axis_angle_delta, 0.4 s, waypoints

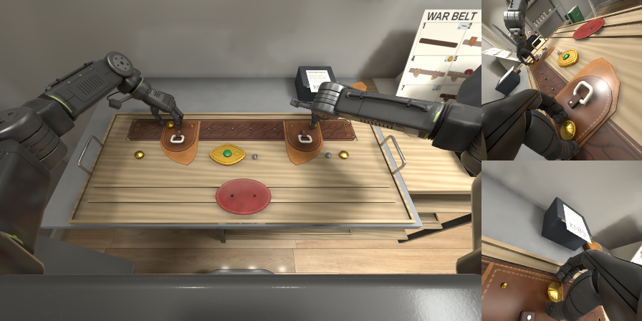R 591 -241 35, 1 0 -100, 88 -47 1, 36, tips 13 15 105, 20 63 106, 6 63 105, -8 34 55, -18 32 50. L 592 230 34, 0 0 -100, 9 100 0, 36, tips 13 -15 105, 20 -63 106, 5 -63 105, -8 -34 54, -19 -34 48. Base. Head 0 58. Camera 124 0 552, 53 0 -85, 0 -100 0

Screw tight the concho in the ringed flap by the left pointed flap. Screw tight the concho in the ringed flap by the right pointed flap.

right position: 0.0 0.0 2.9; gripper: 3.6; thumb: 0.0 0.0 0.0; index: 0.0 0.0 0.0; middle: 0.0 0.1 0.0; ring: 0.0 0.0 0.0; little: -0.1 0.0 -0.1
left position: -0.1 -0.1 2.9; thumb: 0.0 0.0 0.0; index: 0.0 0.0 0.0; middle: -0.1 0.0 0.0; ring: 0.0 0.0 0.1; little: 0.1 0.0 0.2
base: 0.0 0.0 0.0
